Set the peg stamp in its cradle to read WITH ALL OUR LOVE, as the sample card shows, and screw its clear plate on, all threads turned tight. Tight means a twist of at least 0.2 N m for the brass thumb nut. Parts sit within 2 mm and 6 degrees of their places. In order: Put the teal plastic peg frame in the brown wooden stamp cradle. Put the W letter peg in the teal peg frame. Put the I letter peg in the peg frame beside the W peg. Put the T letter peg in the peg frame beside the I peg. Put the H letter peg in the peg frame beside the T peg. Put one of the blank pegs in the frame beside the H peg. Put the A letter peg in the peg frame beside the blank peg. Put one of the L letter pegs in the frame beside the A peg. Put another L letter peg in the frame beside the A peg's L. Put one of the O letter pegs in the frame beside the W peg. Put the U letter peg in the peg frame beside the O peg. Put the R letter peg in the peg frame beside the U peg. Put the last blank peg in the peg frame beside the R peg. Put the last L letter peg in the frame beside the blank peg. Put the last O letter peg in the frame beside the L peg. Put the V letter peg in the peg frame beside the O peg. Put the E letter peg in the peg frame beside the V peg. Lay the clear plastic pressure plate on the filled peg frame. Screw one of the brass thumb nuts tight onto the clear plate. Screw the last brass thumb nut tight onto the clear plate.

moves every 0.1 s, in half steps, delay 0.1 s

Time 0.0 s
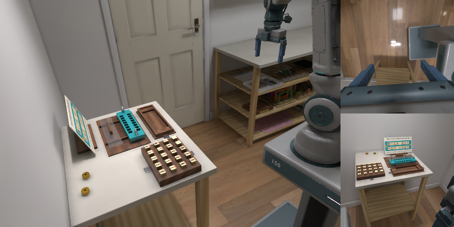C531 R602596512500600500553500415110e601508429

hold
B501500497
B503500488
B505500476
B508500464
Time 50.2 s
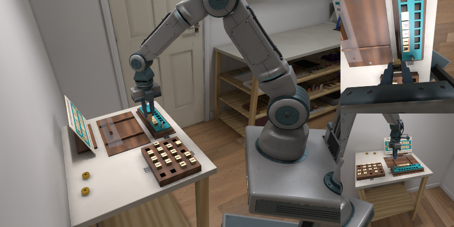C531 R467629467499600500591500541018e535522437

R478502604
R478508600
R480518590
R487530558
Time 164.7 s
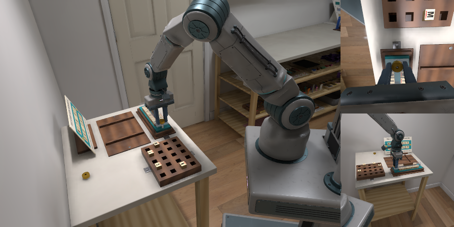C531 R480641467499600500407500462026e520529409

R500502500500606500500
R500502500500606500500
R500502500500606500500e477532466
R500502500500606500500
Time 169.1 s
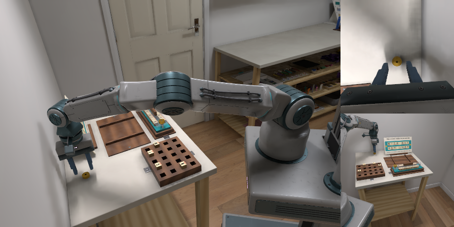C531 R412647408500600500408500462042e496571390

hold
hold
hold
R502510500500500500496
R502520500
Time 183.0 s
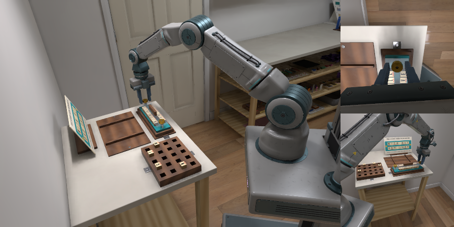C531 R458640517500600500584500554035e519550462

hold
R500498500500500500465
hold
hold
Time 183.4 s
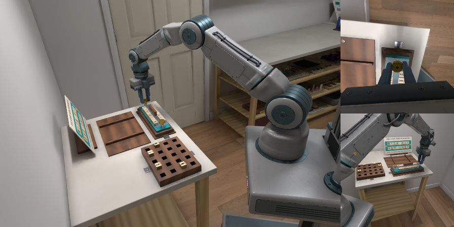C531 R458640517500600500582500557024e519550462

hold
R500500500500508500500
R500500500500544500500
R500500500500584500500e484504478
R500500500500602500500
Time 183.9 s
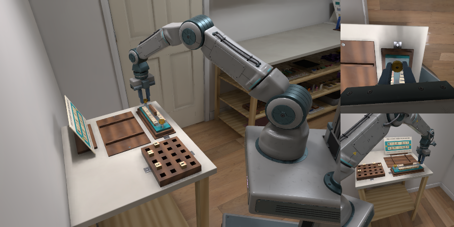C531 R458640517500600500586500552024e519550462

R500502500500604500500
R500502500500606500500
R500502500500606498500
R500502500498604498500
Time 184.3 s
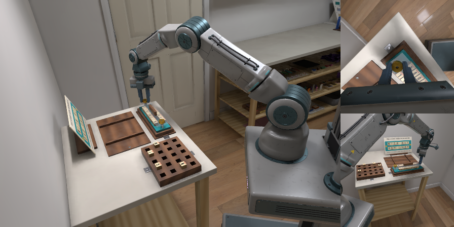C531 R458640517499600500595501470024e515551457

R500502500498604500500e480510480
R500502500500606498500
R500502502500606498500
R502502500498606498500
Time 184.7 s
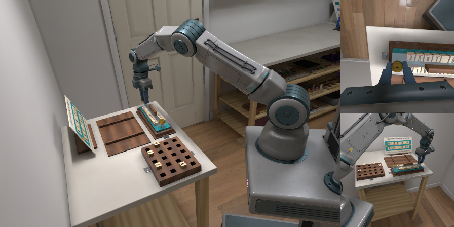C531 R457640517499600500545500411024e511552453

R502502500498606498500
R502502500498604498500
R502502500498604498500e482518482
R502502500498606500500
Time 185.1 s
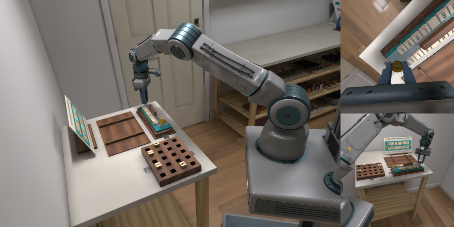C531 R457640517499600500469500405024e508554449

R500502500498606500500
R500502500498604500500
R500502500498604498500
R500502500498606500500e486520484
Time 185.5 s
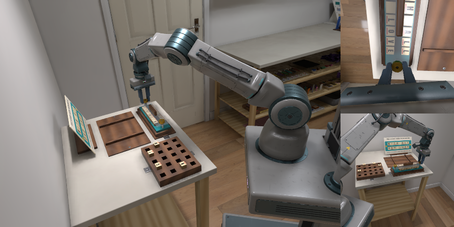C531 R458640517499600500415499447024e505557446

R500502500498606500500
R500502500500606500500
R500502500500606500500
R500502500498606500500
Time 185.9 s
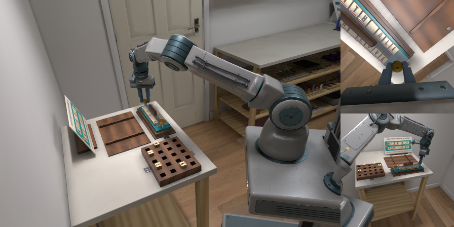C531 R458640517500600500406500533024e502561443

R500502500498604500500e488520486
R500502500500604500500
R500502500500606500500
R500502500500606500500
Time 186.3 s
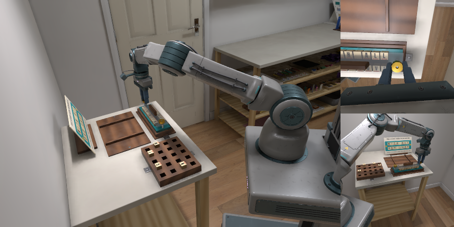C531 R458640517499600500457500590024e499565440

R500502500500604500500e488520490
R500502500498604500500
R500502500498606500500
R500502500498606500500
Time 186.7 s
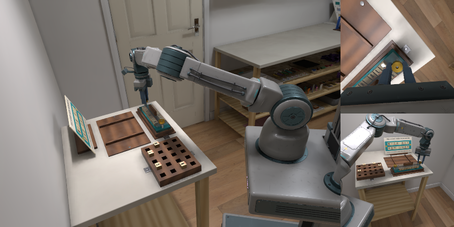C531 R458640516499600501524500597024e497568438

R500502500498598500500e492520496
R500502500498562500500
hold
R500502500498504500500
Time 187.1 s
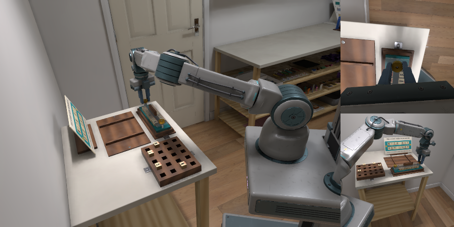C531 R458640516500600501584500554024e496571437

hold
hold
R500502500498498500511
hold
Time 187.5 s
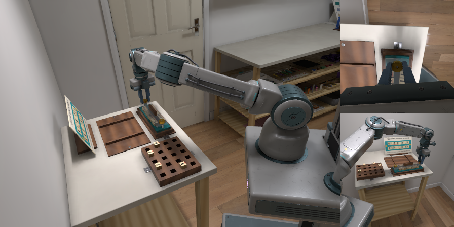C531 R458640516500600501585500552024e496572437

R500500502
hold
R500498500500494500500
R500498500500456500500
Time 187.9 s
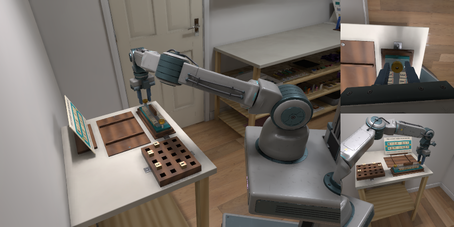C531 R458641517500600500585500553035e496572438

R500498500502416500500
R502498500502400502500e504484502
R502500498500396500500
R500500500500394500500
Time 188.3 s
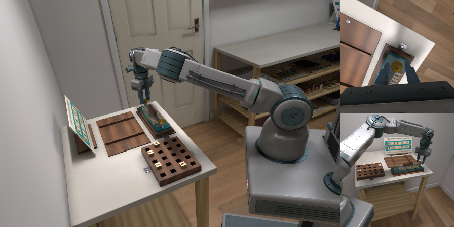C531 R458640517499600500548500588035e497569438

R500500502500394500500
R500500500500396500500e508486508
R500498500502396502500
R500500500500394500500
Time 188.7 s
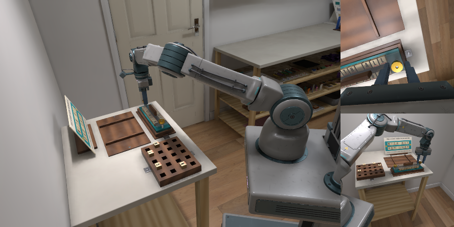C531 R458640517500600500472500596035e499565440

R500500500500394500500
R500500500500396500500e510488510
R500500500500396500500
R498498500500396502500
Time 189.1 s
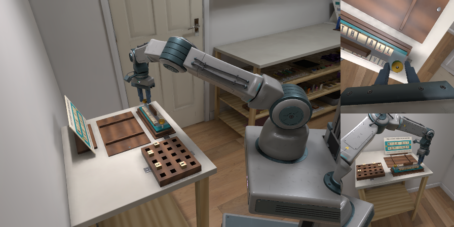C531 R458640517500600500412500547035e501562442

R500498500500396502500
R502500500502394500500e510486510
R500500500502394500500
R500500500500396500500
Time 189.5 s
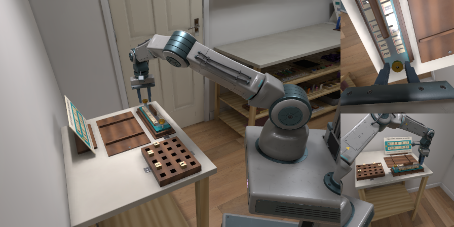C531 R458640517499600500404499471035e504558445

R500498500500396500500
R500500500500396500500
R500500498500394500500e510490512
R500500500502394502500
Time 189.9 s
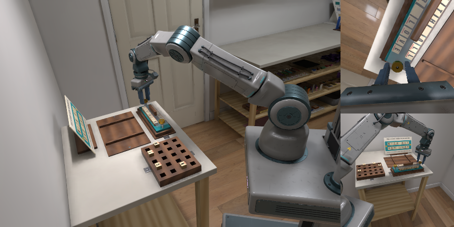C531 R457640517500600500453500412035e507555449

R500500498502396502500
R502500500500396500500
R500500500500396500500
R500500500500396500500
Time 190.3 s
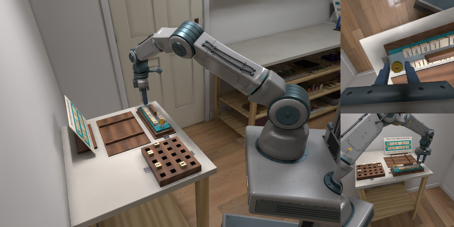C531 R458640517499600500520500402035e510553452

R500500500500394500500e512496514
R500498500500394502500
R500500500500396502500
R502498500502396502500
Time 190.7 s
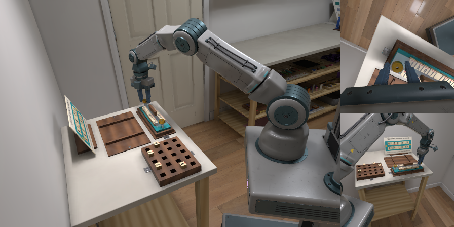C531 R457640517500600500589500454035e514551456

R500500500502396500500
R500500498500396500500
R500500500500402500500e512498516
R502500502500438502500
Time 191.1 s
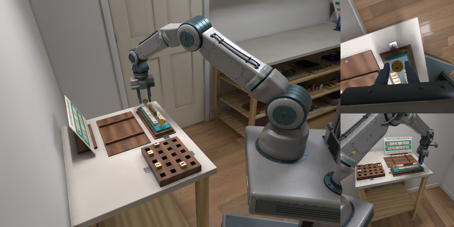C531 R457640517500600500598500521035e518550460

R500500500
R500500500500498500500
R498498498500500500465
hold
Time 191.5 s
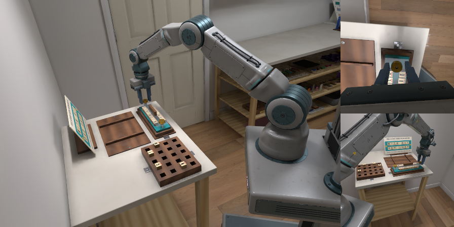C531 R458640517500600500583500555035e519550462

R500500500
hold
R502500500500508500500
R500500500500544500500
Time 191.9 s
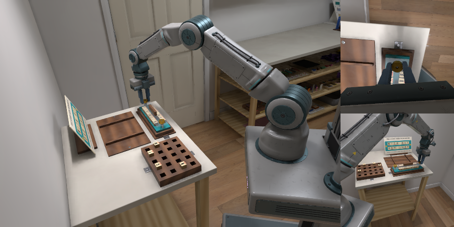C531 R458640517499600500584500555024e519550461

R500500500500584500500
R500500500500602498500
R500502500500604498500
R500502500500604500500e480508478
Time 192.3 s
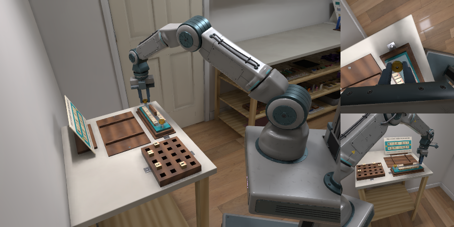C531 R458640517500600500600500497024e516550459

R500502500500606500500
R500502500500606498500
R500502500498604498500
R500502502498604500500
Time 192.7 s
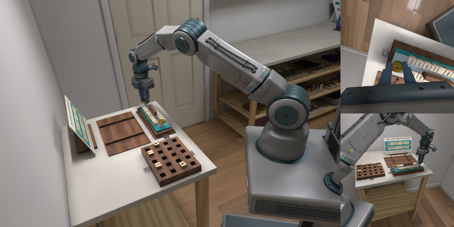C531 R458640517500600500568501427024e513552454

R500502500500606500500e482510478
R500502500500606498500
R500502500498604498500
R500502500498604500500
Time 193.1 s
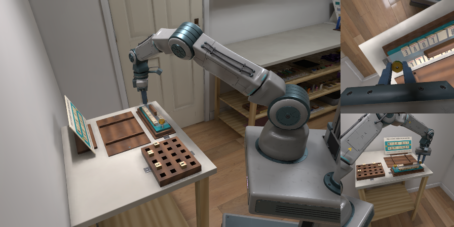C531 R458640517499600500496500400024e509554451

R500502500498604500500e482516482
R500502500498606500500
R500502500498606498500
R502502500498604500500
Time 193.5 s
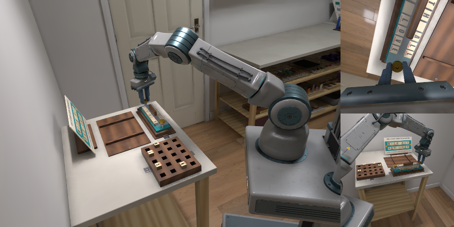C531 R457640517499600500433500425024e506556447

R502502500498604500500
R500502500498606500500e486518486
R500502500498606500500
R500502500498604500500
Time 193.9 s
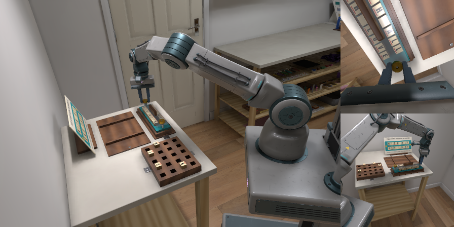C531 R458640517500600500400500505024e503560444

R500502500500604500500
R500502500500606500500e488518486
R500502500500606500500
R500502500498604500500
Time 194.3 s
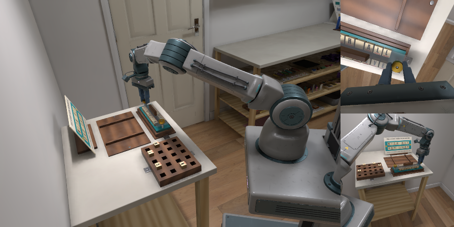C531 R458640517499600500433499574024e500563441

R500502500498604500500e488522490
R500502500500606500500
R500502500500606498500
R500502500498604498500
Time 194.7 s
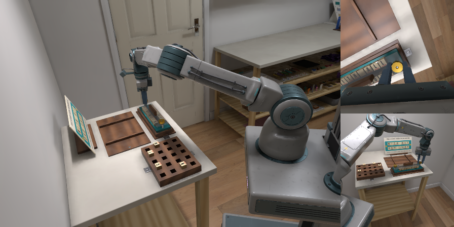C531 R458640516499600500495500600024e498567439

R500502500498604500500e492518494
R500502500498606500500
R500502500498598500500
R500502500498560500500
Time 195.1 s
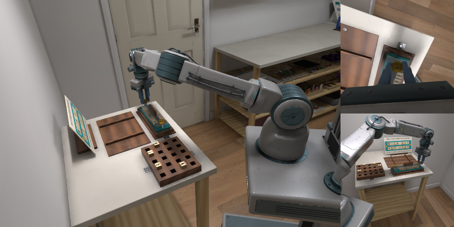C531 R458641516500600501574500567024e496570437

R500502500498522500500
hold
hold
R500502500500500500511
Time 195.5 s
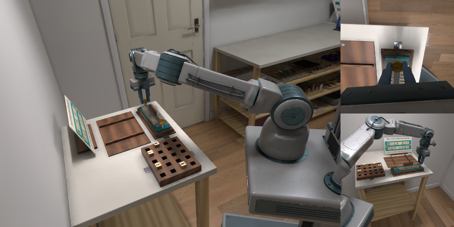C531 R458641516500600501585500552024e496571437

hold
hold
hold
R500498500498492500500
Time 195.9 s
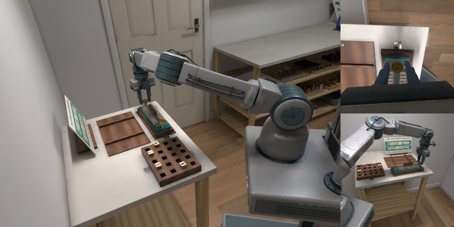C531 R458641516500600501585500552035e496571437

R500498500500454500500e502496502
R502498502500416500500
R502498500500398500500
R500498500500396502500e506486504
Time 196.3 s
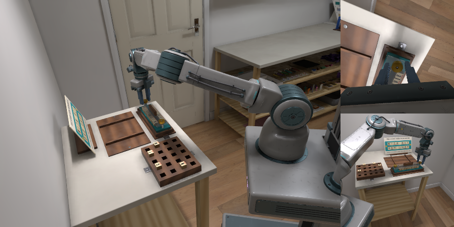C531 R458641517500600500556500583035e497570438

R500500500502396502500
R500500500502394500500
R500500500500394500500
R500500500500396500500
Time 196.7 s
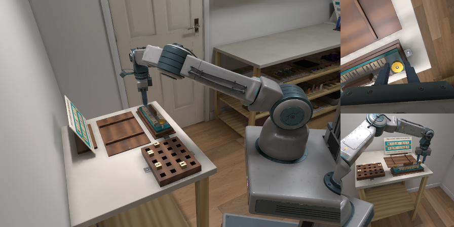C531 R458640516499600500481500598035e498566439

R500500500500396500500e508488508
R500498500502394500500
R500500500502394500500
R502500500500396500500
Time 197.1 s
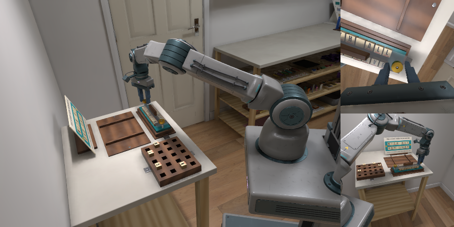C531 R458641517499600500423499563035e500563441

R500500502500396500500
R500500500500396500500e510488512
R500498500500396500500
R500498498500394500500
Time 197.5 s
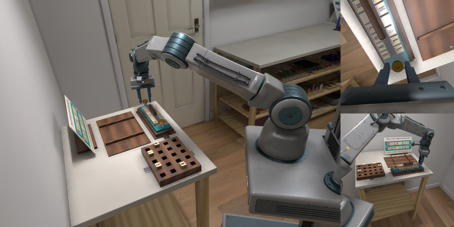C531 R458641517499600500400499490035e503559444

R500500500500394500500
R500500500500396500500e512490512
R500500500502396502500
R500500500500396502500
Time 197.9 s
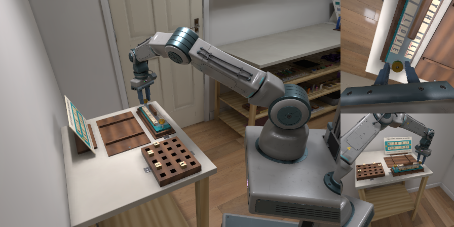C531 R458640517500600500445500417035e506557447

R500498500500396500500
R500500500502394500500
R500500498502394500500e512490512
R500498500500396500500
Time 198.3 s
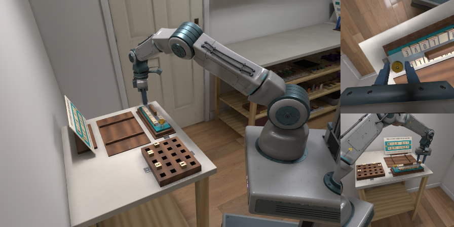C531 R457641517500600500511500401035e510554451

R500500502500396500500
R502500500500396502500
R502500498500396502500
R500500500500394500500e512496514
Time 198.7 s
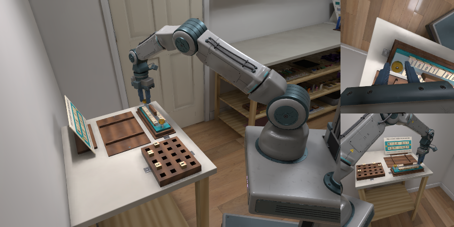C531 R458640517499600500584500445035e513552455

R498500500502394500500
R500500498500396502500
R502498500500396502500
R502500502500402500500
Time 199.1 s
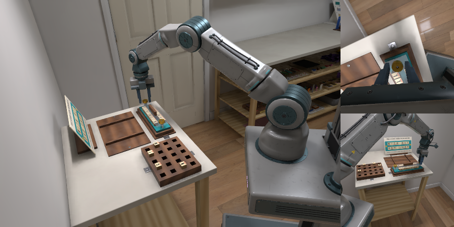C531 R457640516500600500599500512035e516550459

R500500500500438500500
hold
hold
R500500500500500500465
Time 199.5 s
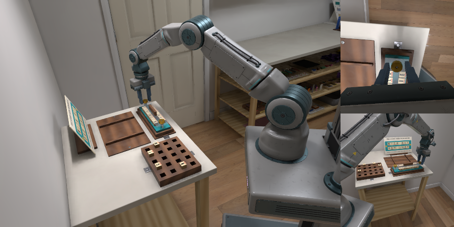C531 R458640517500600500583500555035e519550462

hold
R500500500
hold
R500500500500508500500
R500500500500544500500
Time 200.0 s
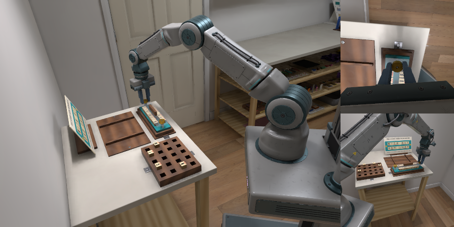C531 R458640517500600500583500556024e519550462

R500500500500584500500e484502476
R500502500500602500500
R500502500500604498500
R500502500500604498500
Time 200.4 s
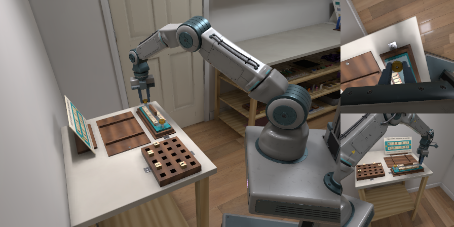C531 R458640517499600500600501507024e516550458

R500502500500606498500
R500502500500606500500
R500502500500604500500
R500502500498604498500e480514480
